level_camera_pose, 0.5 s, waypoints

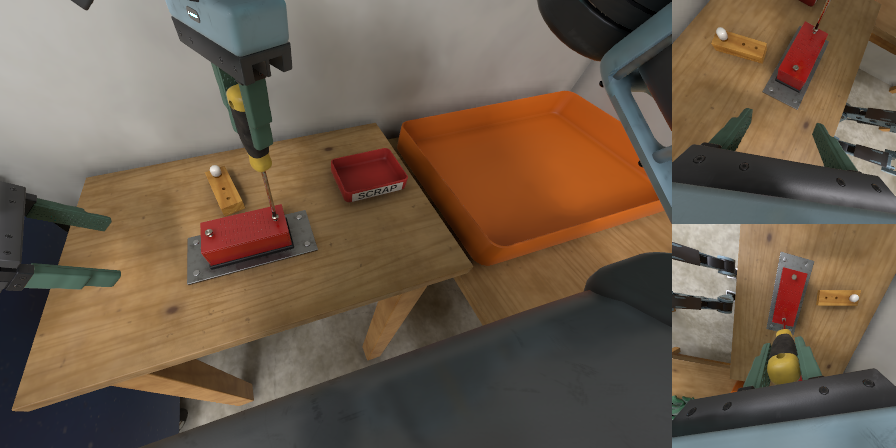R -94 180 262, -4 100 -2, -69 -1 72, 31. L -293 292 175, 48 82 30, 53 -1 -85, 85. Base. Camera 399, 0 81 59, 100 0 0
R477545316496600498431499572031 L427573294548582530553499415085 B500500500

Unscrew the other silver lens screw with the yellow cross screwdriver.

R477546316499600496403499477000
